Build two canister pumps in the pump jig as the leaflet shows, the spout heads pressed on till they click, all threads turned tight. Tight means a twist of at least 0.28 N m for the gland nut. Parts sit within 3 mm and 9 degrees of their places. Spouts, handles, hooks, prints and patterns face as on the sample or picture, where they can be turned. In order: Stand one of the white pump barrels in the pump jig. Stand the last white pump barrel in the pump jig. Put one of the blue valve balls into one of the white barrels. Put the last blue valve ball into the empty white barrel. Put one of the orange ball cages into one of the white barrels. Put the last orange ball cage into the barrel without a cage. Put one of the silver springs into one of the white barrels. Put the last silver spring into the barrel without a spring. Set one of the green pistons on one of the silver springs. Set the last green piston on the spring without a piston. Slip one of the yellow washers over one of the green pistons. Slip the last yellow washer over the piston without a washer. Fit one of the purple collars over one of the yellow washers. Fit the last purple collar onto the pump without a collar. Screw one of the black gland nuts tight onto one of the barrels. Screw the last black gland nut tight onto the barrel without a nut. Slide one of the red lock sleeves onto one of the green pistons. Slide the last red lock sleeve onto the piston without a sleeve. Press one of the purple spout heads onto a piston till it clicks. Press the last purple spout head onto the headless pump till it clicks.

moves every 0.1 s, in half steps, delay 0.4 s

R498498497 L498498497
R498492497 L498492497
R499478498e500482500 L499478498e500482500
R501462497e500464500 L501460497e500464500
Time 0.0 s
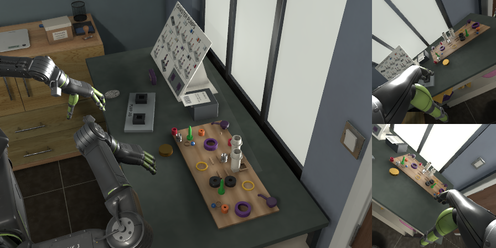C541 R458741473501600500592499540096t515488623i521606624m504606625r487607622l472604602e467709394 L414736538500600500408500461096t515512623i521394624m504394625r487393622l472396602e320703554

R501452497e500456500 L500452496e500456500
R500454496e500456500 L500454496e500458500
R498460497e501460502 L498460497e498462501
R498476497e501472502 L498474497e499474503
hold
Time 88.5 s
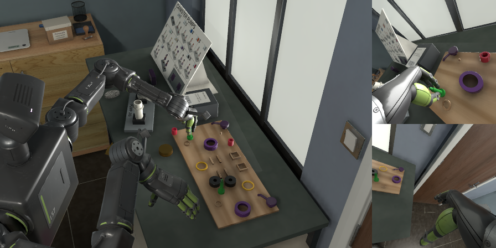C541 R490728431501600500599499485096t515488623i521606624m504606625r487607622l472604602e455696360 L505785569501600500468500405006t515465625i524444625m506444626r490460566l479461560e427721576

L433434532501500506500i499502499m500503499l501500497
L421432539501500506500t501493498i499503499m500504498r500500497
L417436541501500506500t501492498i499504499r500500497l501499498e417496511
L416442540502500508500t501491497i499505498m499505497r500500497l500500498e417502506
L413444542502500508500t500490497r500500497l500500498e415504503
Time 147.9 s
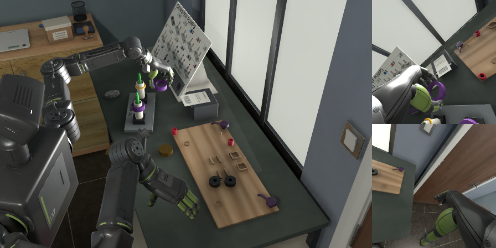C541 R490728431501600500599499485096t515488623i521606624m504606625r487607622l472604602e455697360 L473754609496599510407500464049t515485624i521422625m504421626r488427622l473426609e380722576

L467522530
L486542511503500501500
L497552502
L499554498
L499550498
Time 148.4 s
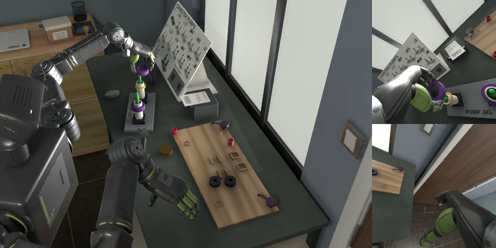C541 R490728431501600500599499485096t515488623i521606624m504606625r487607622l472604602e455697360 L456749626496599512407500464049t515485624i521422625m504421626r488427622l473426609e373723574

L499544498e499518498
L498526497
hold
hold
hold
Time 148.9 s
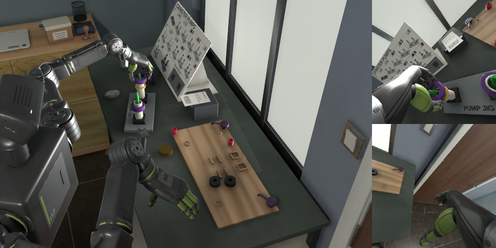C541 R490728431501600500599499485096t515488623i521606624m504606625r487607622l472604602e455697360 L453763629495599514407500464048t515485624i521422625m504421626r488427622l473426609e371726572

hold
L499502498505500504500
L500508500509500506500
L500506500
L498502504
L495500508500498500500
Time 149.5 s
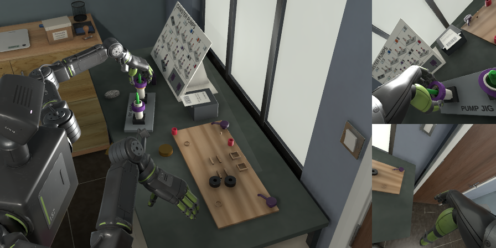C541 R490728431501600500599499485096t515488623i521606624m504606625r487607622l472604602e455697360 L452767629495599514407500464048t515485624i521422625m504421626r488427622l473426609e370728572

L495500508
L498502504496500498500
L499502498491500496500
L498504497488500496500
L500506496485500495500
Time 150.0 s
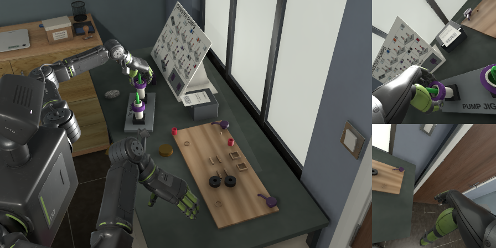C541 R490728431501600500599499485096t515488623i521606624m504606625r487607622l472604602e455697360 L452769630492598517407499464048t515485624i521422625m504421626r488427622l473426609e371727572

hold
hold
hold
hold
hold
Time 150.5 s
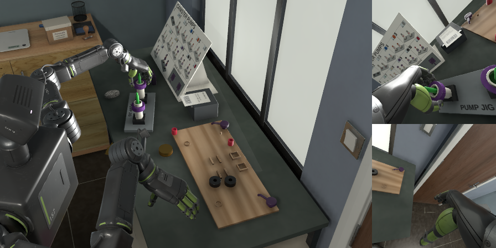C541 R490728431501600500599499485096t515488623i521606624m504606625r487607622l472604602e455697360 L452771630496600508407499464048t515485624i521422625m504421626r488427622l473426609e372728573

L499504498496500498500
L499510498495500496500t500491499i500505500m501504499
Lt500497500i500502500m500501500
Lt500501500i500499500m500499500r500499500l500499500
L499496498t500503500i500497500m500497500r500496500l500496500
Lt500505500i500495500m500495500r500494500l500494500
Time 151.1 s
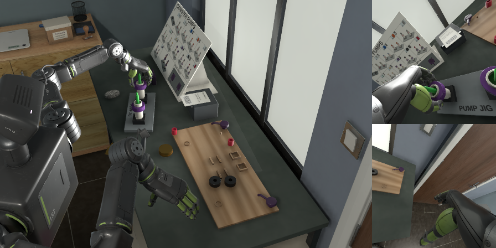C541 R490728431501600500599499485096t515488623i521606624m504606625r487607622l472604602e455697360 L452771630496600506407499464048t515485624i521422625m504421626r488427622l473426609e372729573

Lt500506500i500494500m500494500r500488500l500489500
Lt500504500i500496500m500496500
Lm500499500
L499494498l500498500
L499470498i499500500
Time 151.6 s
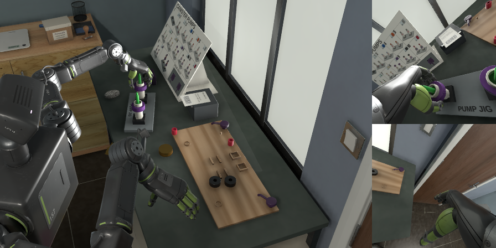C541 R490728431501600500599499485096t515488623i521606624m504606625r487607622l472604602e455697360 L452772630498600505407500464055t515488625i522419625m504418626r488424622l473422609e372730573

L501442497
L500416496
L504406491
L523432465497498499500
L545466435497496499500t500495500i500505500m500505500r500505500l500504500e509494504
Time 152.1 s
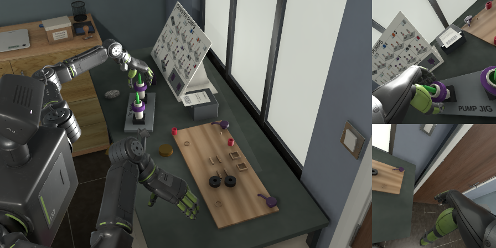C541 R490728431501600500599499485096t515488623i521606624m504606625r487607622l472604602e455697360 L452770630498600505407500464062t515492625i521415625m504415626r488414622l472413609e372729573

L555494422500496500500
L558506415500494500500i500505500
L559512412500494500500i500501500l500502500
L559512412499494498500t500494499i500503500m500503499
L560514414499494498500t500499500i500501500m500501500
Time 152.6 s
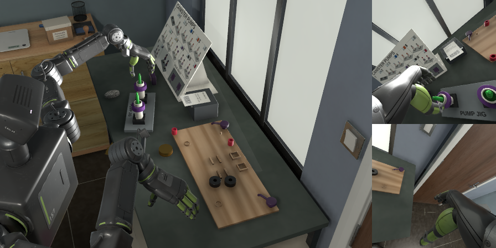C541 R490728431501600500599499485096t515488623i521606624m504606625r487607622l472604602e455697360 L457752623498600504407500462061t515491625i521416625m504416626r488415622l472414610e374723574

L558516415499496498500e541498510
L557516413499496498500i500499500m500499500e550502512
L558516415499494498500
L558518415497494499500
L557516413499494498500
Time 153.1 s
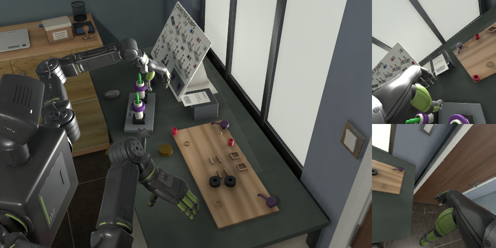C541 R490728431501600500599499485096t515488623i521606624m504606625r487607622l472604602e455697360 L474756600498600504410500457048t515484624i521421625m504421625r488419622l472418610e379721576

L557518413500494500500
L557518413499494498500
L556518416499494498500
L556518416499496498500
L556520416499496498500
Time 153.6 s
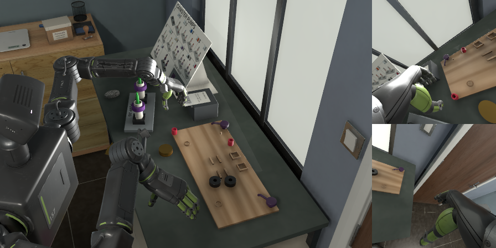C541 R490728431501600500599499485096t515488623i521606624m504606625r487607622l472604602e455697360 L491761577499600503412500453051t515486625i521421625m504420625r488419622l472418610e394720579

L555520414499494498500
L555522414500494500500
L555522417500494500500
L555522417499494498500e591504458
L555522414499496498500
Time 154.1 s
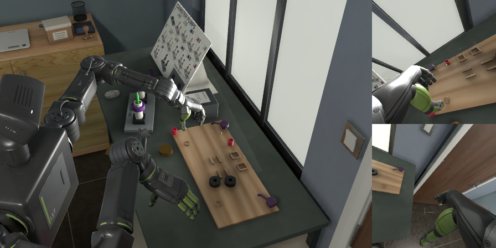C541 R490728431501600500599499485096t515488623i521606624m504606625r487607622l472604602e455697360 L508767554499600502414500449051t515486625i521420625m504420625r488419622l472418610e419720578

L555520417501496497500
L553526418499494498500
L553528418499494498500
L550528425501496497500
L537528442501496497500
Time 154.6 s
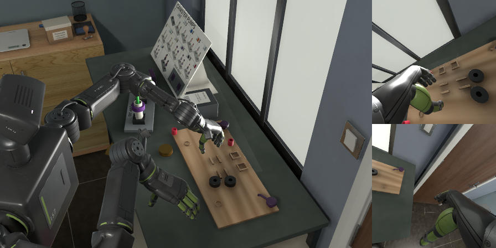C541 R490728431501600500599499485096t515488623i521606624m504606625r487607622l472604602e455697360 L524774531499600501417500444051t515486625i521420625m504420625r488419622l472418610e445722568

L524524459
L511512479
hold
hold
hold
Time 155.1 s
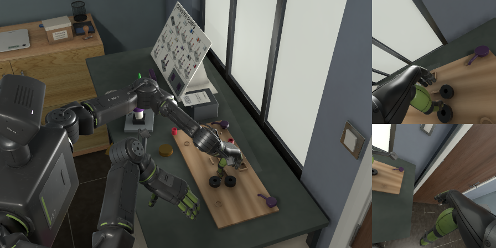C541 R490728431501600500599499485096t515488623i521606624m504606625r487607622l472604602e455697360 L539782511500600501420500440051t515486625i521420625m504420625r488419622l472418610e464727551

hold
hold
L496518498
L496536498e505510492
L496534498
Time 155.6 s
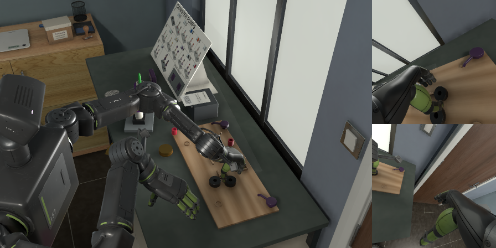C541 R490728431501600500599499485096t515488623i521606624m504606625r487607622l472604602e455697360 L540784509500600501420501440051t515486625i521420625m504420625r488419622l472418610e466728548

L499516498t500495500i500505500m500505500r500505500l500503500
L499508498
L499502498t500495500i500505500m500505500r500505500
Lt500495500i500505500m500505500r500505500l500503500
Lt500496500i500505500m500505500r500505500
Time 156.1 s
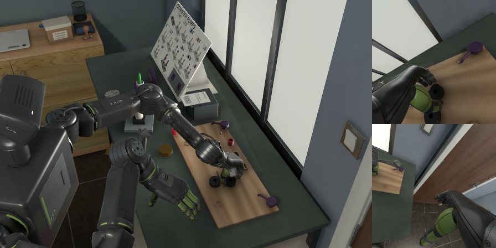C541 R490728431501600500599499485096t515488623i521606624m504606625r487607622l472604602e455697360 L540791508500600501420501440051t515486625i521421625m504420625r488419622l472418610e466729548

Lt500496500i500505500m500502500r500506500l500503500
Lt500501500i500505500m500499500r500506500l500503500
Lt500494499i500502500m500502500r500505500l500509500
L497494499t501488498i500504499m500504499
L494476501500498500500
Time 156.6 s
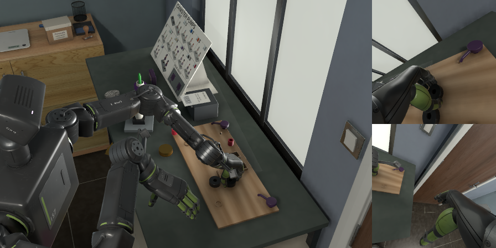C541 R490728431501600500599499485096t515488623i521606624m504606625r487607622l472604602e455697360 L540792508500600501420501440038t515480625i521428626m504427626r488427622l472423610e466730548

L486454508500494500500
L470438528502488499500t500489498i500507499m501505499r500502500l500502500
L451432546503486501500
L440436558503484501500t500488498m500506499
L434444564503484501500t501487497i500508498m500506498
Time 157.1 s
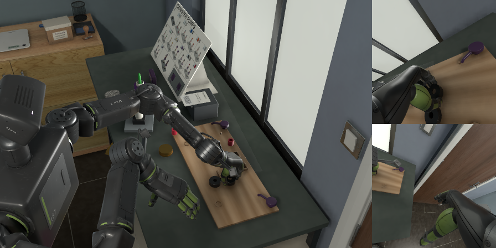C541 R490728431501600500599499485096t515488623i521606624m504606625r487607622l472604602e455697360 L540790509500600500420500439035t515479625i521429626m503428626r488434622l472432610e466729548

L430448566503484501500t501485497e447474551
L430454566503484501500
L430458569503482501500
L428460570504482502500i499508498
L428462570504484502500
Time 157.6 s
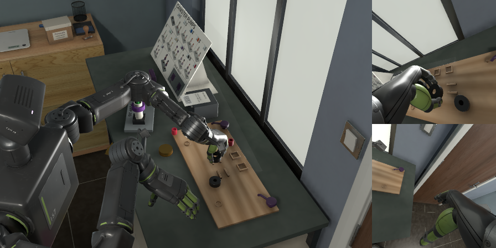C541 R490728431501600500599499485096t515488623i521606624m504606625r487607622l472604602e455697360 L525773523501600503430502429035t515479624i521430626m504428626r488436622l472434610e456724559

L428464570503484501500
L426466571503484501500
L426468571504484502500
L426468571504484502500
L426470571503484501500
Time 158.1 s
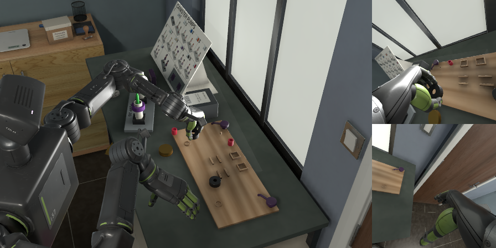C541 R490728431501600500599499485096t515488623i521606624m504606625r487607622l472604602e455697360 L506762543500600505442504418035t515478624i521430625m504428625r488436622l472434610e438720572

L426474571503484501500
L426476574504482502500
L427478573502484503500e418512501
L425480572501484502500e412508498
L423484573503484501500e410490494
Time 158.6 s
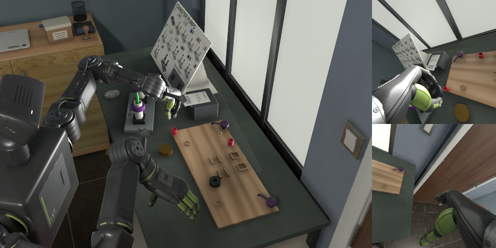C541 R490728431501600500599499485096t515488623i521606624m504606625r487607622l472604602e455697360 L485754563498600508456506411035t515478624i521430625m504428625r488436622l472434610e415720579

L426486574504484502500e408468484
L427496573504484502500e413466481
L434508564504484500500e428482478
L455524542503488501500
L482536516
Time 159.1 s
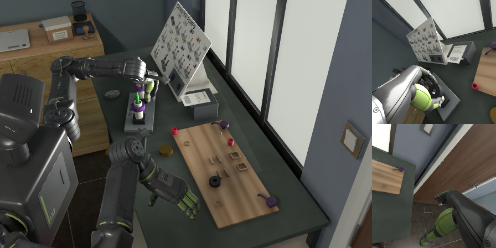C541 R490728431501600500599499485096t515488623i521606624m504606625r487607622l472604602e455697360 L465750583495599509470507405035t515478624i521430625m504428625r488436622l472434610e390720579

L495524503
L499506498
hold
hold
hold
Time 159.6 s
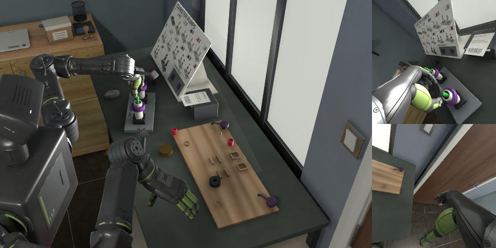C541 R490728431501600500599499485096t515488623i521606624m504606625r487607622l472604602e455697360 L452755595493599510479508403035t515478624i521430625m504428625r488436622l472434610e374716574

hold
L502502499501498502500
L503506498504498507500
L504508495509500511500
L504508495513500510500
L501510494513500506500
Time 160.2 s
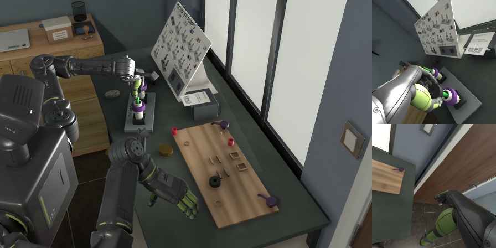C541 R490728431501600500599499485096t515488623i521606624m504606625r487607622l472604602e455697360 L453756595493599510479508403035t515478624i521430625m504428625r488436622l472434610e374716574

L500512496508500505500
L499510498
L496506500
L494504501
L495502503
